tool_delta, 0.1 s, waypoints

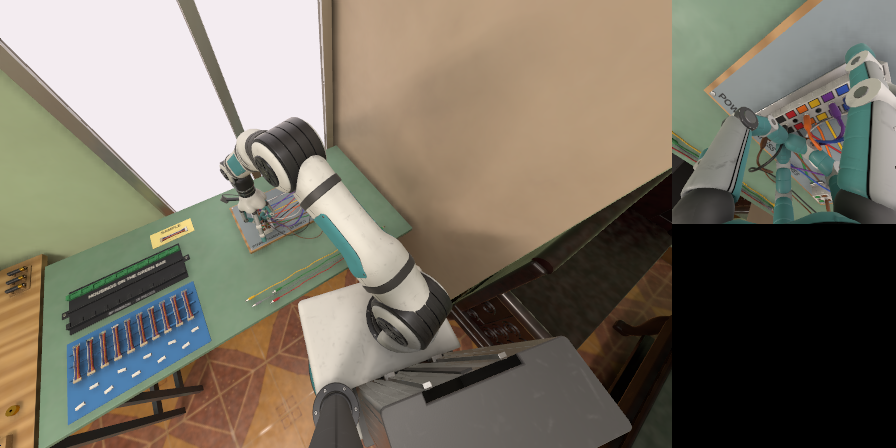R -292 775 500, 8 99 -11, 82 0 57, 2, tips 0 -7 131, 98 -32 140, 6 6 130, -8 9 133, -98 -32 140. Base. Camera 832, 0 85 53, 100 0 0

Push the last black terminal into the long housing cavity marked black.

R500500508500499500514t500490502i513495490m504507503r498504500l485495489 B500500500
